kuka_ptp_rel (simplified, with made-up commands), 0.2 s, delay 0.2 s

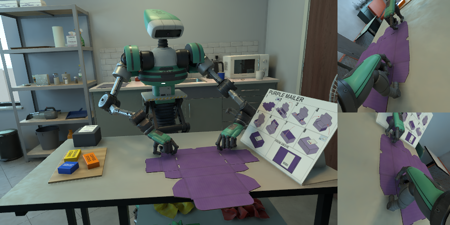R joints 28 32 -32 87 64 -57 -39, 515 -128 0, 5 8 -100, 54 83 9, 31, tips 15 14 107, 16 77 108, 6 44 74, -10 40 66, -21 39 60. L joints 45 29 -41 61 84 -64 -69, 561 155 0, 3 -9 -99, -29 95 -10, 31, tips 15 -15 107, 16 -78 107, 7 -43 74, -10 -40 66, -21 -39 60. Torso joints 284. Base. Camera 1439 -339 456, -94 24 -25, 26 97 -5

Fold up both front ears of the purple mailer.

R: PTP_REL {A1 -0.02, A2 0.61, A3 0.26, A4 1.48, A5 -0.11, A6 -0.67, A7 1.03}
R: GRIP(28.3)
R: SET_thumb({thumb_x -0.7, thumb_y 0.2, thumb_z 0.0})
R: SET_index({index_x 0.0, index_y 0.0, index_z -1.1})
L: PTP_REL {A1 -0.21, A2 0.92, A3 0.19, A4 2.07, A5 -0.15, A6 -0.41, A7 1.36}
L: GRIP(26.3)
L: SET_thumb({thumb_x -1.1, thumb_y -1.3, thumb_z 1.0})
L: SET_index({index_x 0.0, index_y 3.1, index_z 0.0})
L: SET_middle({middle_x 0.0, middle_y 0.0, middle_z -1.1})
L: SET_little({little_x 0.1, little_y 0.4, little_z -1.0})
